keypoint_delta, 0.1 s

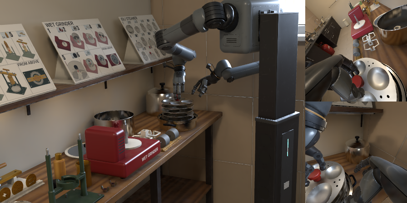R 241 495 2322, -52 82 -23, -32 7 95, 41, tips 18 3 123, 27 87 125, 6 35 76, -13 40 67. L 120 486 2261, 1 99 14, 8 -15 99, 38, tips 17 -19 124, 26 -74 125, 6 -73 124, -14 -43 57. Base. Camera 1473, -1 22 97, 100 4 0

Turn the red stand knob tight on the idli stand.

R500500500t500500500i499500500m500500500r500500500 L500500500501499509499501491t500504500i501495500m500495500r500503507 B500500500
